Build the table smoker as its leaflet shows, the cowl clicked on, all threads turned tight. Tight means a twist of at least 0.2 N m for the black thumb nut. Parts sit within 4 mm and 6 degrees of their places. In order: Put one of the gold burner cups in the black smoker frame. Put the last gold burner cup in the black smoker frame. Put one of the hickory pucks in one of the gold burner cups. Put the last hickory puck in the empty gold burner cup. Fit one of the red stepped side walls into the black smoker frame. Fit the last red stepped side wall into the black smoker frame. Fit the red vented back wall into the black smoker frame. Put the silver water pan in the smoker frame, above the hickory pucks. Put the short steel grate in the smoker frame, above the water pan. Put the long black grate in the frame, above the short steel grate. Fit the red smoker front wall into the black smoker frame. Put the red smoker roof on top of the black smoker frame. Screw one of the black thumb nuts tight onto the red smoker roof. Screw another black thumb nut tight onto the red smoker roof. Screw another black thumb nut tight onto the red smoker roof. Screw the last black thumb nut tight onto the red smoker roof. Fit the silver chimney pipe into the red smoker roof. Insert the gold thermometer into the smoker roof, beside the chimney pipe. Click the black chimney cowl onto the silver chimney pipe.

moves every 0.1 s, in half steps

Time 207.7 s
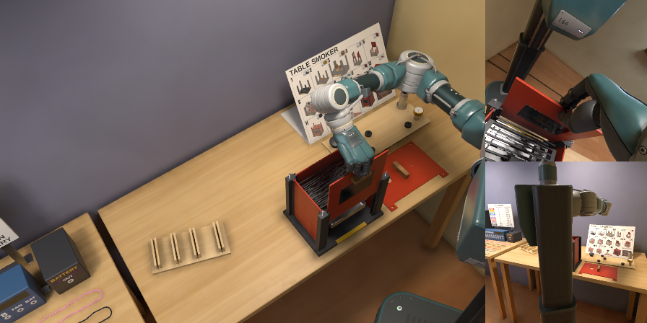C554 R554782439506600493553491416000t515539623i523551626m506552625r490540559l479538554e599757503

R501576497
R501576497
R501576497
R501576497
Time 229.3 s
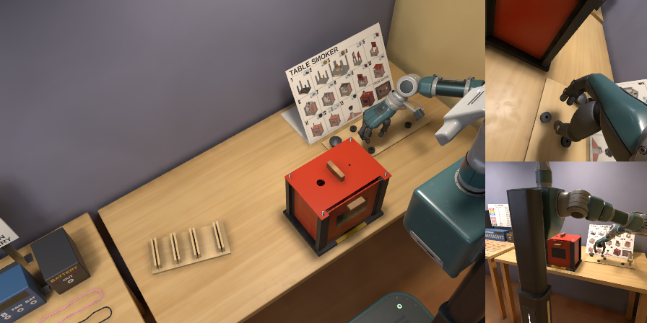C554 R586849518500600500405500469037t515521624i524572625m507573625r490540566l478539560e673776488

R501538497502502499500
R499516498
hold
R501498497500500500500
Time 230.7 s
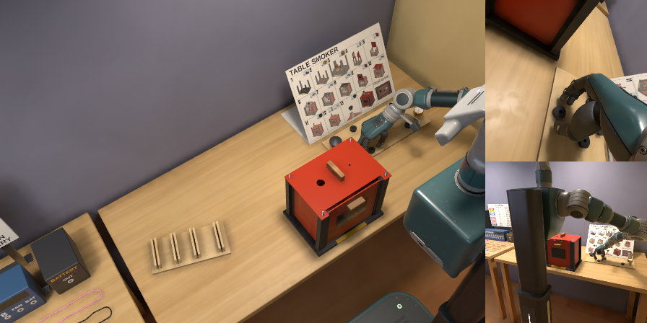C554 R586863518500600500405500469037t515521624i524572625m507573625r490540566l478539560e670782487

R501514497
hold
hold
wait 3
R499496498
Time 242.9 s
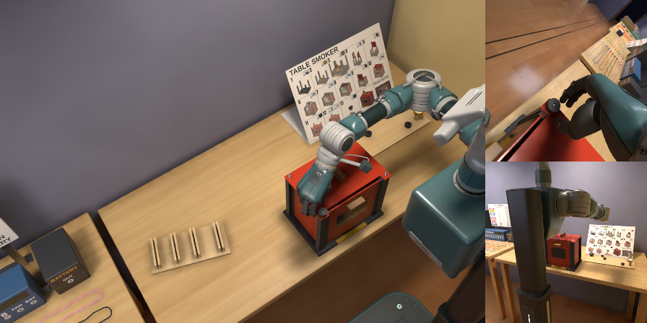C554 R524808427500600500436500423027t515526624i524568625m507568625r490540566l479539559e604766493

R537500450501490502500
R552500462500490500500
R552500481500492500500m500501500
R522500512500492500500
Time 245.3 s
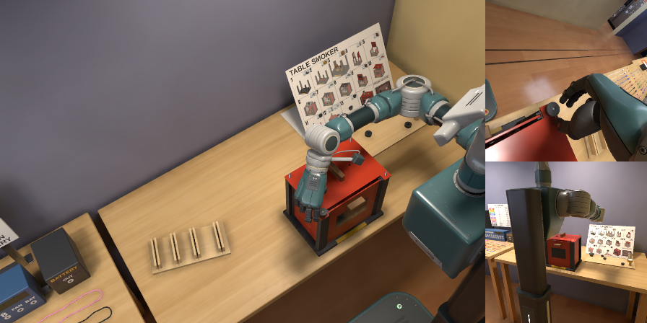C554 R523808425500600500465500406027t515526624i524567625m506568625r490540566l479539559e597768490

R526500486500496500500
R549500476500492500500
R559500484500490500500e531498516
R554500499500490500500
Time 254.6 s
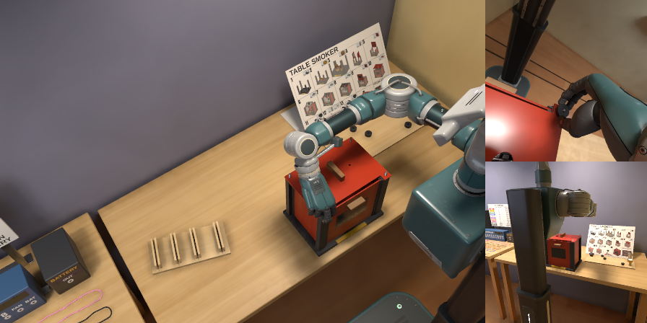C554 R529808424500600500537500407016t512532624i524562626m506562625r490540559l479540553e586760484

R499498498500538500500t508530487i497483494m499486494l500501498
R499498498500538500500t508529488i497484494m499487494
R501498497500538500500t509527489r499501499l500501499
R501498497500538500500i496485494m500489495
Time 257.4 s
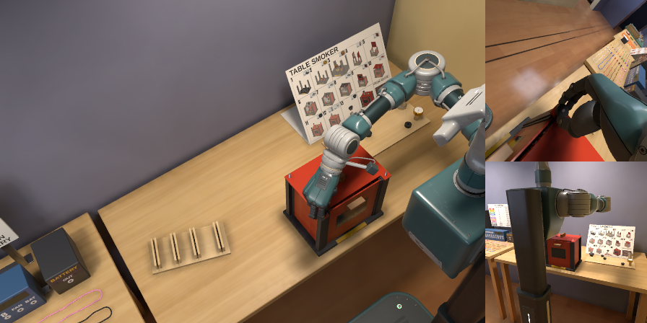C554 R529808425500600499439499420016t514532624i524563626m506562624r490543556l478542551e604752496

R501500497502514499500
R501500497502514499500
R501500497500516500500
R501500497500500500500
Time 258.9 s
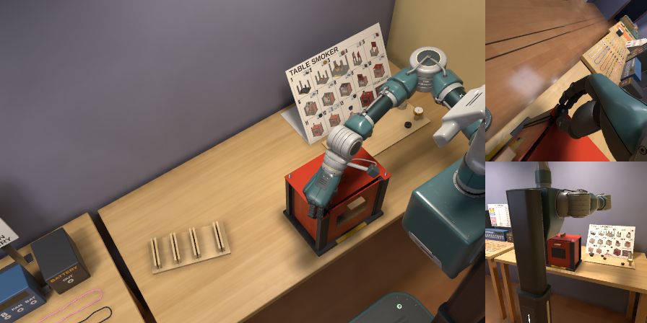C554 R529808425500600500434500425022t514528624i524566626m506565625r490543556l478542551e605749496

R499496498t501492500i500508500m500509500r500498503l500499501
R499494498t501493500i500506500m500507500r500498506l501498505
R501478497r500498506l500498504
R503460501r500500503l501498504
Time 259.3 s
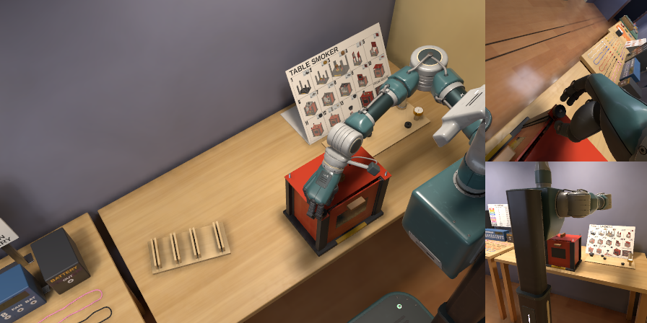C554 R529804425500600500434500425036t514521624i524572626m506572625r490540562l478540555e605748496

R510442515500502500500r500500502l501498503
R520438535500506500500r500500502
R532446562500506500500l500500502
R544464584502506499500r500500502e587488521
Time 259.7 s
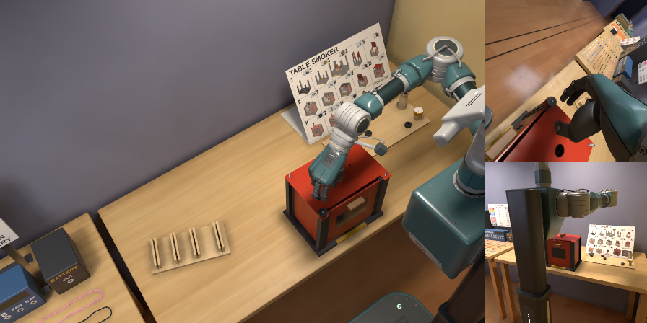C554 R534793435500600500432500427037t514521624i524572626m506572625r490540564l479538558e614743498

R548482595502508499500r500500502e594500518
R548492595500508500500r500500502l500501501e593510512
R548500595499506498500e592514508
R547500596500506500500
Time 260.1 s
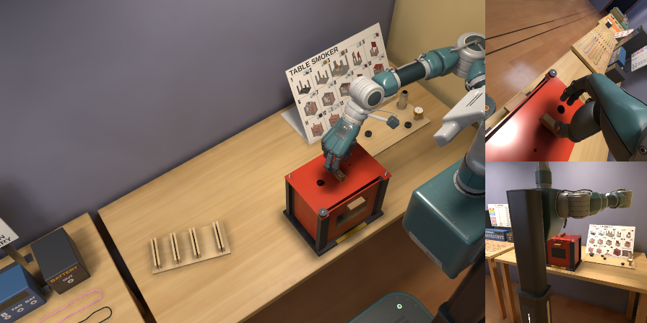C554 R545792455500600500428499431037t514521624i524572626m506572625r490540566l478539559e634744501

R548500598502506499500
R548500598502508499500
R548500595502508499500
R549500597502508499500e562506489
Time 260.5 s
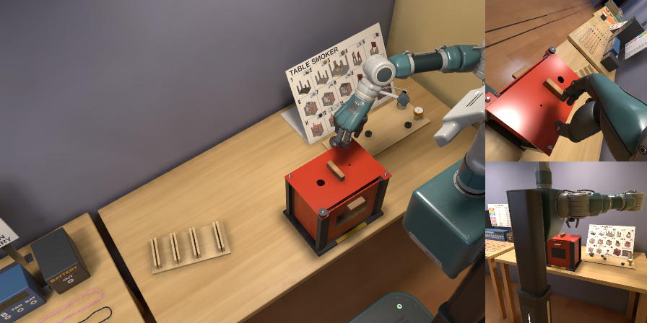C554 R555791476499600500424500435037t514521624i524572626m506572625r490540566l478539559e650747500

R548500598502506499500e555504489
R547502596499506498500
R547506596499506498500
R548510595502508499500
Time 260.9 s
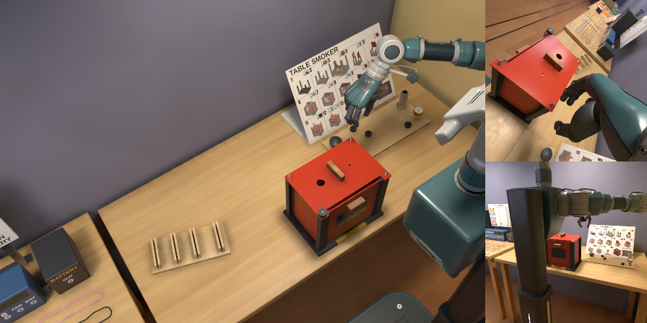C554 R566792497500600499421499438037t514521624i524572626m506572625r490540566l478539559e660749498

R548518595502508499500e528506492
R546528591502508499500e520504494
R544538588502506499500
R542548585502506499500
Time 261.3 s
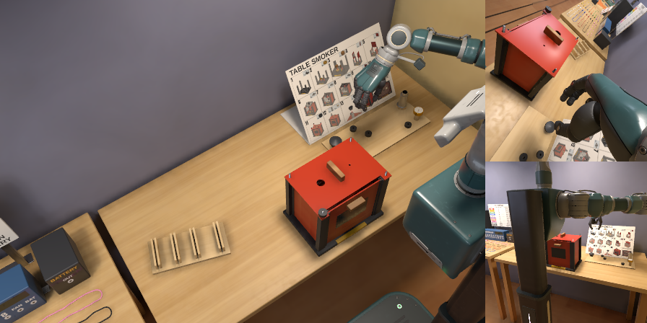C554 R576799517500600500418500442037t514521624i524572626m506572625r490540566l478539559e665751496

R539562577500508500500
R534574568502508499500
R529586557503506501500
R523594547503506501500e483530504
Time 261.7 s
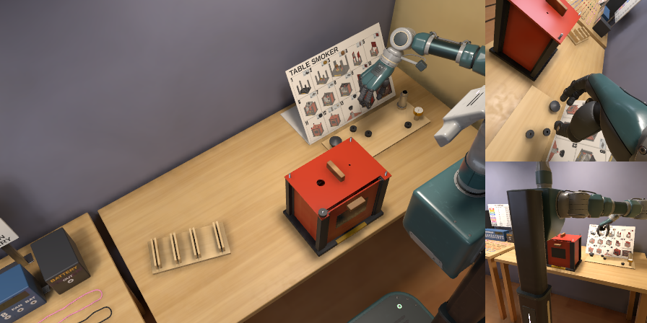C554 R583816531500600500416500446037t514521624i524572626m506572625r490540566l478539559e664757496

R518600536502508499500
R512602526502508499500
R510606515500506500500
R505602508501506502500
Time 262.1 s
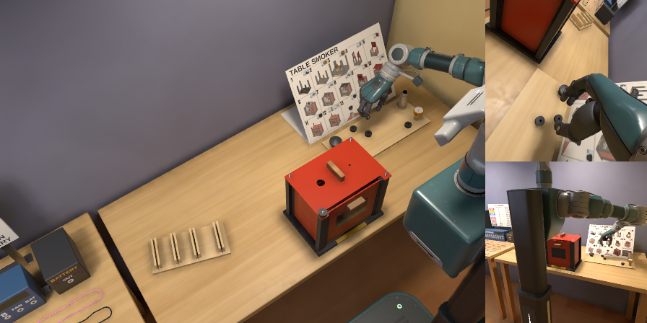C554 R586838537500600499413500451037t514521624i524572626m506572625r490540566l478539559e660766496

R502590503503506501500
R500574500502506499500e476530499
R501552497e480522498
R501534497e486518497
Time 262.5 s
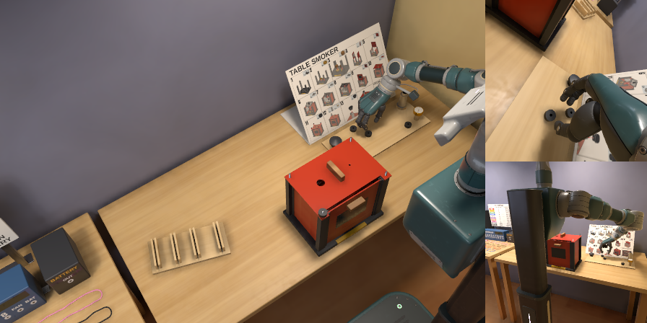C554 R586852537500600500411500453037t514521624i524572626m506572625r490540566l478539559e656773496

R501516497
hold
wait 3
R498496497
hold
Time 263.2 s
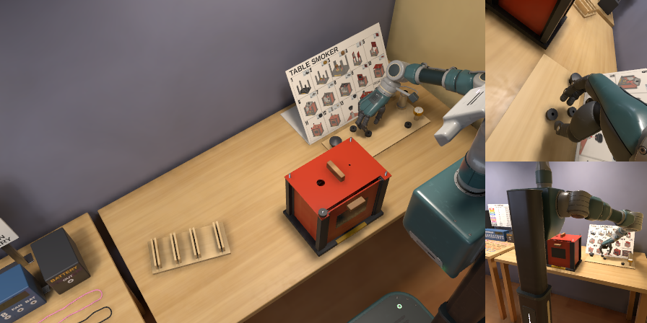C554 R586853537500600500411500453037t514521624i524572626m506572625r490540566l478539559e655774496

hold
hold
R501512497
R501526497
R500538496
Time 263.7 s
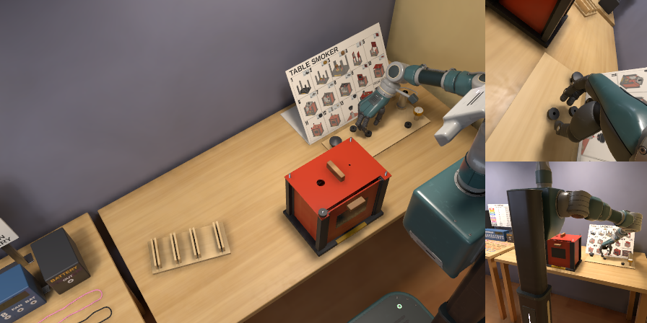C554 R587856537501600500411500453037t514521624i524572626m506572625r490540566l478539559e654775495

R500542496
R501538497
R501528497
R501514497
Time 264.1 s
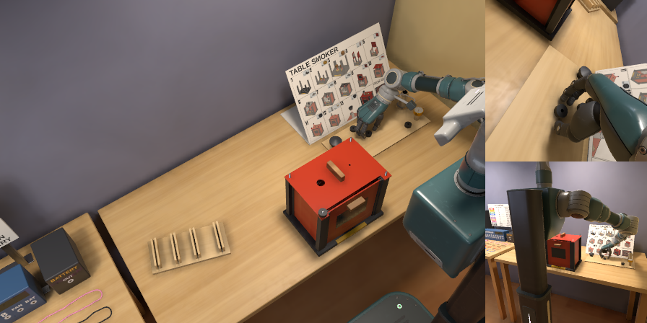C554 R587864537501600500411500453037t514521624i524572626m506572625r490540566l478539559e651780494

hold
hold
Rt501502500i500496499m500498500
Rt501507500i500490499m500492500
Rt500511500i500488499m500488500
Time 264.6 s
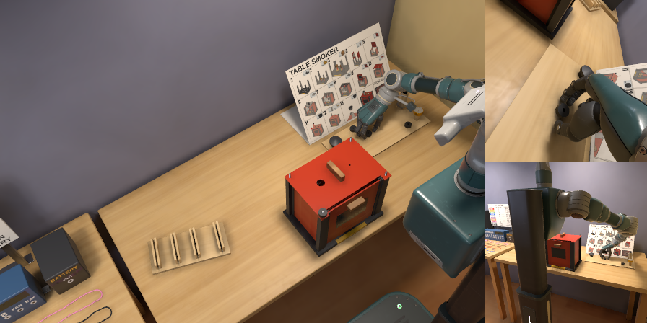C554 R587864537500600500412500453031t515523624i524568625m506570625r490540566l478539559e650780494

Rt500510500i500493500m500489500
Rt500505500i500496500m500495500
Rt501506498i499497499m500498498
Rt503522492i498489496m499491495r500500497l501500498
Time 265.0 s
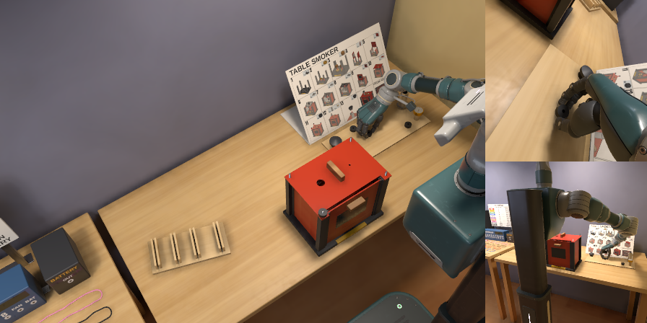C554 R587864537500600500412500453020t515528625i524563626m507563626r490540566l478539559e650780494

Rt504535484i497483493m499484491
R500494496t505537482i497480492m499482491r500500497l501500497
R498478497t504534484m499483492r500500497
R499456498t503526490i497483494m499487495r500500497l501500498
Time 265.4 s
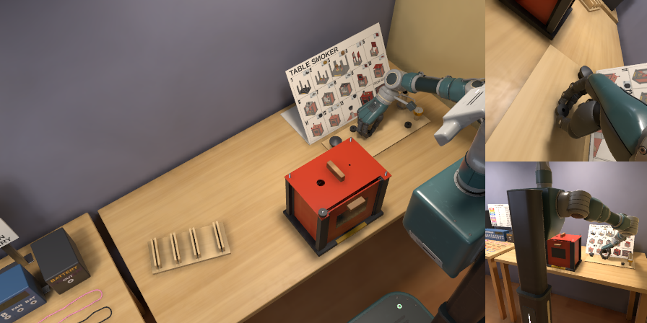C554 R587863537501600500412500453016t515531623i524563625m507561624r490540562l479539556e651779494

R500432496i497484494r500500497l500500498e526462507
R498412494t502524491m499488496r500500497l500500498e530450510
R495398489t502523492i498485495m499489496l500500498
R492390484t502522492i498486495m499490495r500501497l500501498
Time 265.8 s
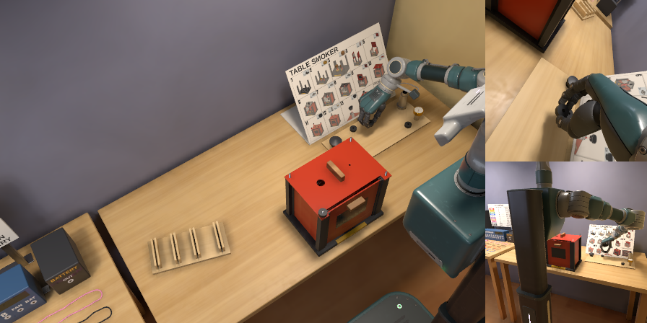C554 R586846536500600500411500454016t515530624i524562625m506561625r490540559l479539554e658770496

R487388475t502521493i498487496m500491496l500501498
R482390469t502523492i497486495m500490495e526452500
R477396456t502520493i497488496m500492496r499501499l500501499e522452500
R470402446
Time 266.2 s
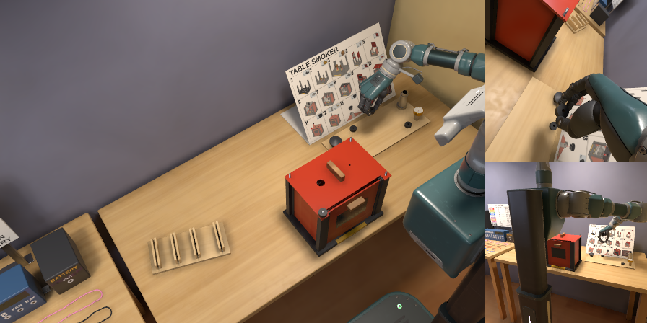C554 R582824530500600500411500454017t515530624i524562625m506561625r490541557l479541552e664760496

R463414434
R456424426t502522492i498487495m499491496r500502499l500501499
R452438417
R448450410t502523492i498486495m500490496
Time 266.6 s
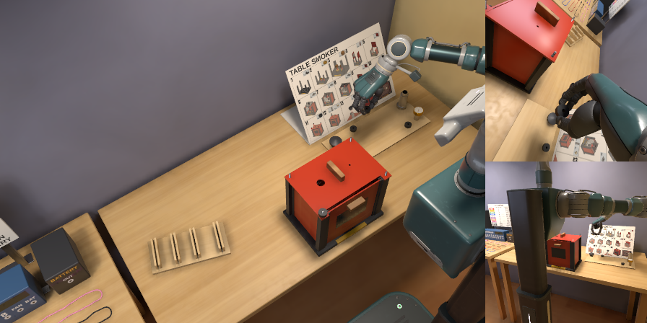C554 R574808516500600500411501454017t515530624i523562625m506561625r490543556l478542551e666754496

R444462405t502524491m500490496e481482507
R444472405i498485495e473480510
R450484413
R458492427
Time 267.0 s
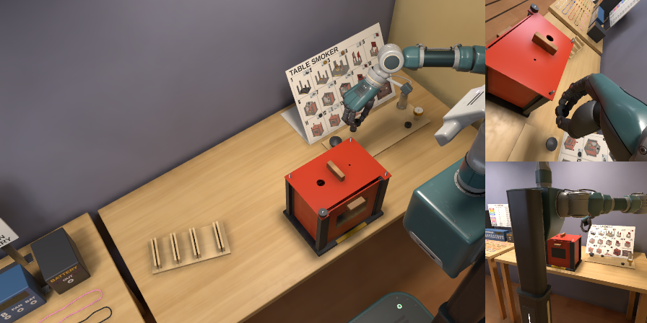C554 R562802497501600500411501454016t515530624i524562625m506561625r490543556l478542551e661751498

R470494446
R479498463
R490500480t502523492i498486495
hold
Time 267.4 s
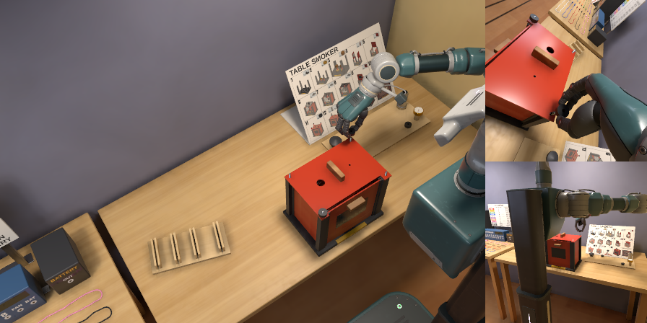C554 R557801490500600500411500454016t515530624i524562625m506561625r490543556l478542551e658750499

hold
hold
hold
Rt501522492m500491496
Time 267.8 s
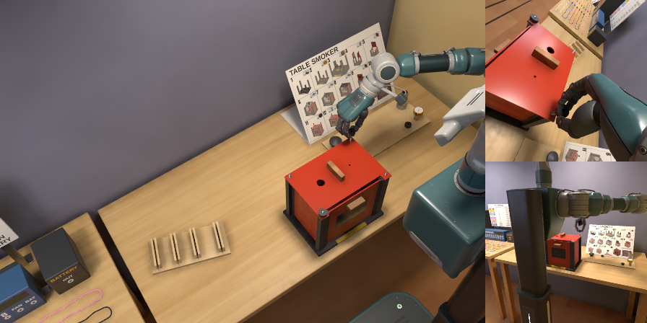C554 R557801490500600500411500454016t515530624i524562625m506561625r490543556l478542551e658750499

hold
hold
R500500496
hold
hold
